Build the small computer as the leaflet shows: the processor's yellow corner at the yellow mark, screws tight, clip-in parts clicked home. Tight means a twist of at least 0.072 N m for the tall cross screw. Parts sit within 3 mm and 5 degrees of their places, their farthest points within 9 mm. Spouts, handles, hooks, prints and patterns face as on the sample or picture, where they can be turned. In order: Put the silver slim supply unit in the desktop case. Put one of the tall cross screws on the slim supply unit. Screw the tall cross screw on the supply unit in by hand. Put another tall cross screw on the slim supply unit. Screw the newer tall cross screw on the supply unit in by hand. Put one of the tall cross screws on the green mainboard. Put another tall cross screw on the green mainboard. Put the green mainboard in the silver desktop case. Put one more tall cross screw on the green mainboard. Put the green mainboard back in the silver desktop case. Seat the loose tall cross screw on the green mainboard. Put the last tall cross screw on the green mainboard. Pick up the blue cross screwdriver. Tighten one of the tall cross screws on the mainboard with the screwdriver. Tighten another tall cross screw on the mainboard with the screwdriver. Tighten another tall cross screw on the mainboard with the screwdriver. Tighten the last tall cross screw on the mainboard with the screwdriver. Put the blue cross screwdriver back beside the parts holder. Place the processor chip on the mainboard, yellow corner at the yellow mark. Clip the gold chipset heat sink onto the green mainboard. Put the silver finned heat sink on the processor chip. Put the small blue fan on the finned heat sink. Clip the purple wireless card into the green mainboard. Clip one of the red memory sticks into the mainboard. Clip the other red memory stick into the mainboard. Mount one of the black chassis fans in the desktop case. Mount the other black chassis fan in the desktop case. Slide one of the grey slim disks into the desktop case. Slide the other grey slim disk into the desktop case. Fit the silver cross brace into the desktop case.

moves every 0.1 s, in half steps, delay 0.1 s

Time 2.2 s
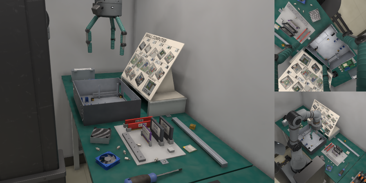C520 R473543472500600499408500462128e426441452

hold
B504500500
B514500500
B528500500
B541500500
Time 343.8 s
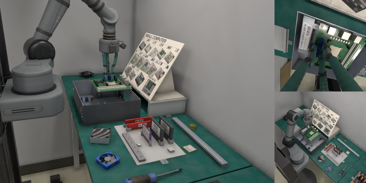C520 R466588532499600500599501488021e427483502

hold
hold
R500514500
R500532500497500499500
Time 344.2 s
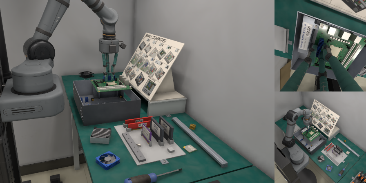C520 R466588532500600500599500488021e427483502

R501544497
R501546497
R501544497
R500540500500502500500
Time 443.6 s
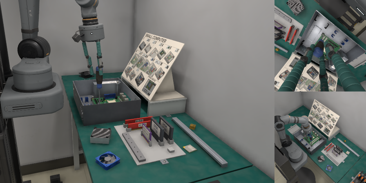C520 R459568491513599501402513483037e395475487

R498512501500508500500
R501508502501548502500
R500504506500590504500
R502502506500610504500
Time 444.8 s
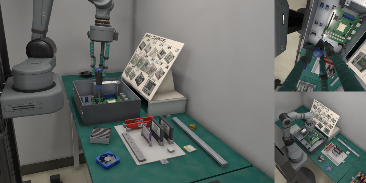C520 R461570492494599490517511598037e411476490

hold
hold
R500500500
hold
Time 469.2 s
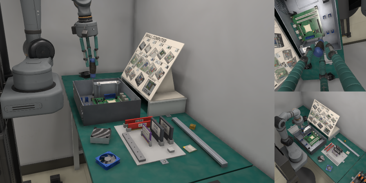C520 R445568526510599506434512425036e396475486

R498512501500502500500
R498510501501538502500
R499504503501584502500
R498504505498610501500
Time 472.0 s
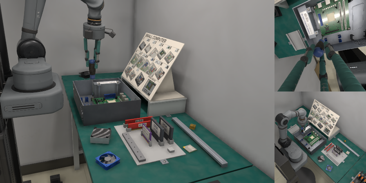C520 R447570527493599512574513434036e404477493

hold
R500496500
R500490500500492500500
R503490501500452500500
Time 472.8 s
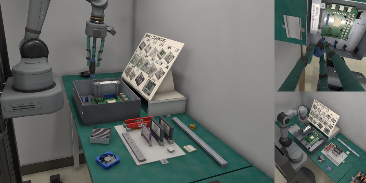C520 R448568527488599505598513483036e408477495

R497500503502384499500
R497500503502386499500
R498500505502386499500
R497500503502384499500
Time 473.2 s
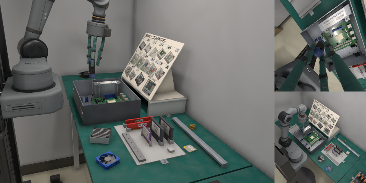C520 R447568528487599495577513562036e411479499

R494500502502384499500
R494498500503384501500
R496500500501384502500
R497500499500386500500
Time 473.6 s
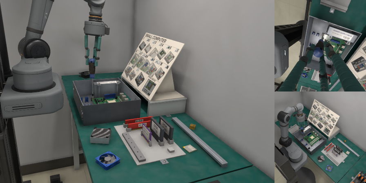C520 R446568529495599488503512599036e409478500

R496500500502386499500
R495498498502386499500e466496479
R497498497502384499500
R497498497500384500500
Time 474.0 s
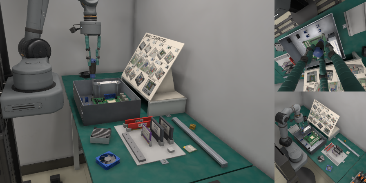C520 R445568528506599489427511568036e403476497

R499498496499384498500
R500500496500386500500
R500498494500386500500
R502498495500384500500
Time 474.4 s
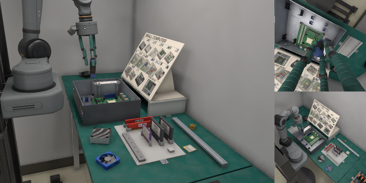C520 R445568528512599498401512489036e397475490

R503500497500392500500
R501500497500432500500e495500493
R502500499500474500500
hold
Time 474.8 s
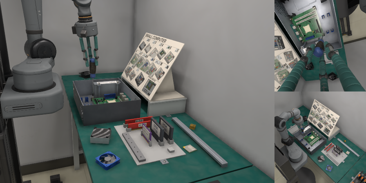C520 R445568527510599507432512427036e396475486

hold
R500498500
hold
R500500500
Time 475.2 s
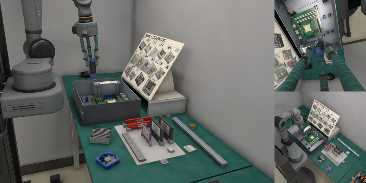C520 R445568527510599506434511426036e396475486

hold
R502508499
R502512499500506500500
R499510503500542500500
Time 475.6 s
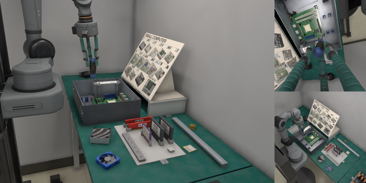C520 R445569527510599506434511426036e396475487

R497504503500586500500
R497502503498610501500
R500502504498616501500
R501502504499616503500
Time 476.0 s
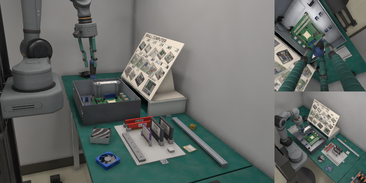C520 R445570527512599500406512469036e397475489

R501504504500616500500
R501504502500616500500
R503504503500616500500
R505504502499616503500
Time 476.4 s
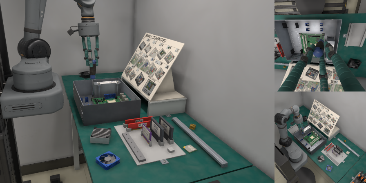C520 R445569528508599490415512551036e402476496

R505504502499616503500
R504504499500616500500
R504504499500616500500e517510510
R506504498500616500500
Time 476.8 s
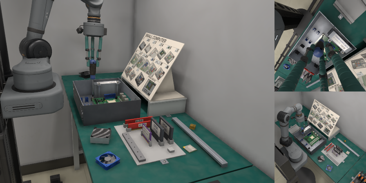C520 R446569529497599487483512598036e409478500

R504504499498616501500
R503504497498616501500
R505504496498616501500
R502504495498616501500
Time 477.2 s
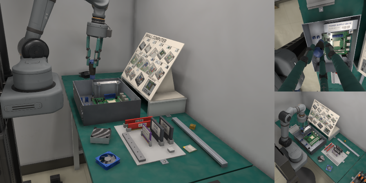C520 R447570528488599493563513577036e412479500

R502504495497616499500
R500504496497616499500
R500502496498616501500
R500502496498616501500
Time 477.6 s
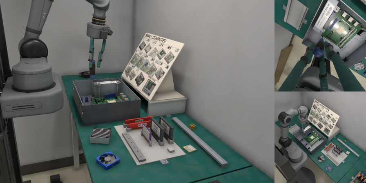C520 R447570527487599504599513503036e410478496

R499502496498610501500
R499502498498572501500
R500502500498528501500
R503502501
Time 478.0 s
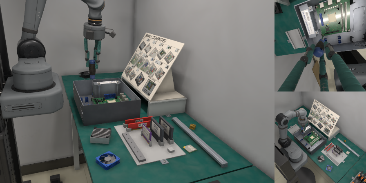C520 R447570526492599512576514436036e404477493

hold
R500502500499500498500
hold
R500496500
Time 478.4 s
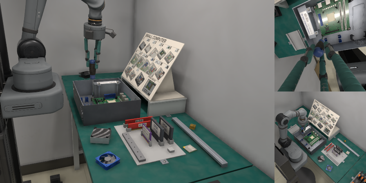C520 R447570527492599512574514434036e404477493

R502490499500496500500
R503488501500462500500
R501494504500416500500
R502500506502388499500
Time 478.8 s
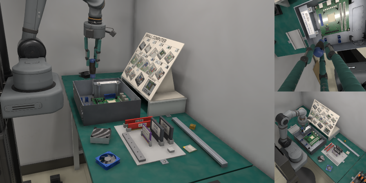C520 R447568527491599511580513442036e405477493

R502500506502380499500e526512522
R500500504502378499500
R495500504502380499500
R498500505502380499500
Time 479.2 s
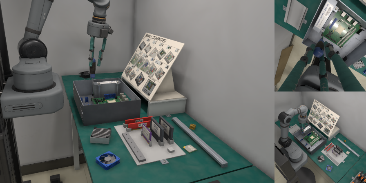C520 R448568528486599501596514523036e411478498

R500500504502378499500
R497500503502378499500
R494500502502380499500
R494500502502380499500
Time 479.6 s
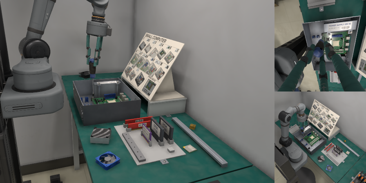C520 R447568529491599490542513590036e411478500

R494500500501378502500
R495498498500378500500
R495498498502382499500e467496483
R496498500500416500500
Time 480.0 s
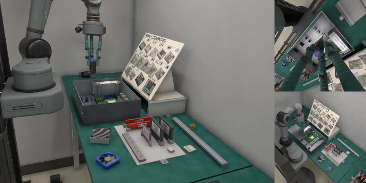C520 R446568529501599487456512589036e406477499

R497500499500462500500
hold
hold
hold
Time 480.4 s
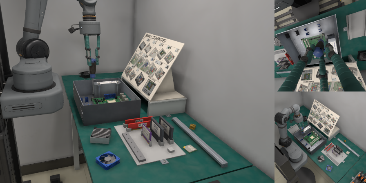C520 R446568529506599489425512566036e403477497

hold
R498500501
R498506501
R500512500500508500500
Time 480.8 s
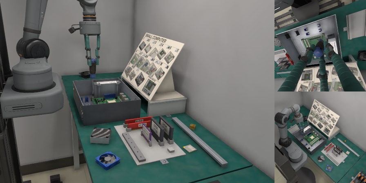C520 R445568529506599489426512566036e403477497

R502508499500550500500
R503502501498594501500
R505502502499614503500
R504502500499618503500
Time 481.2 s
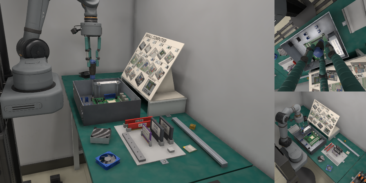C520 R446570529502599487453512587036e406477499

R504502499498618501500
R503502497498618501500
R503502497498618501500
R502502495498618501500
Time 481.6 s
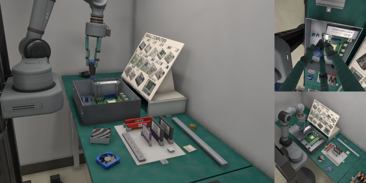C520 R447570529491599490537513592036e411478501

R502502495498618501500
R502502495498618501500
R500500496498618501500
R499500496498618501500
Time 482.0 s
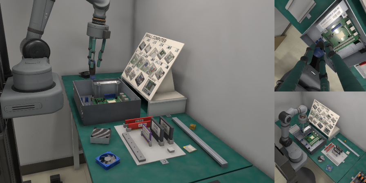C520 R447570528486599501594513530036e411478498

R499500496496618501500
R500500500500500500500
hold
hold
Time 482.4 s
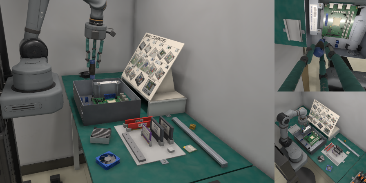C520 R447570527489599508596513476036e408477495

hold
hold
hold
hold
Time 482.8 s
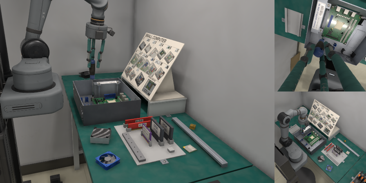C520 R447570527488599506598513488036e409477495

R501502502
R500502500500504500500
R500502500500522500500
R499502498500538500500
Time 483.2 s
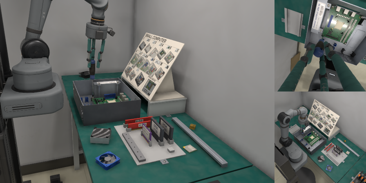C520 R447570527488599506598513487036e409477495

R499502498500530500500
R500502500500512500500
hold
hold
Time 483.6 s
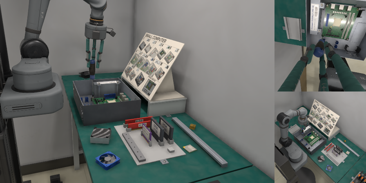C520 R447570527489599508594513469036e407477494

hold
hold
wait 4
R500488500
R500472500500498500500
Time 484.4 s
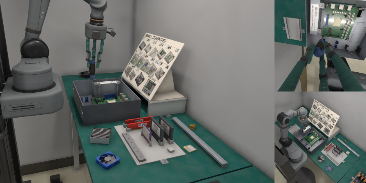C520 R447570527489599508594513469036e407477494

R502452499501490497500
R502444499501482497500
R506446500503474497500
R508454499503468497500
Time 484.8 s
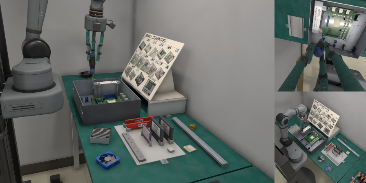C520 R447560527490599508597512477036e405476493

R514462497504456494500
R516466496506446493500
R521474494505434491500
R525480492505426491500
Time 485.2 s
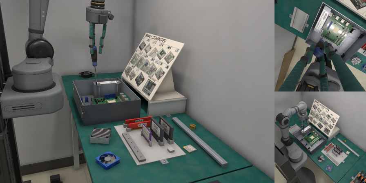C520 R450551526491599508599507513036e405476492

R525488492507424491500
R526496494506422489500
R527502491506422489500
R525504492504422490500
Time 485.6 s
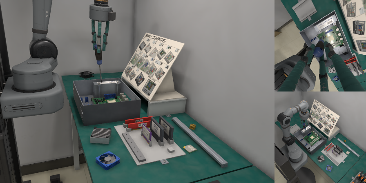C520 R456549525494599508577499564036e408475492

R525508492504422490500
R526510494504422488500e509502507
R526512496504422488500
R525512498502422488500
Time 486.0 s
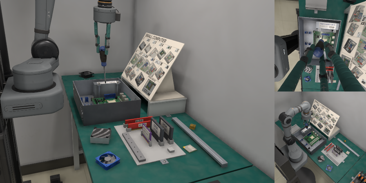C520 R461551523496600509529493596036e411476492

R527514502502422488500
R526516507502422488500
R523516510502422488500
R522516513500422489500
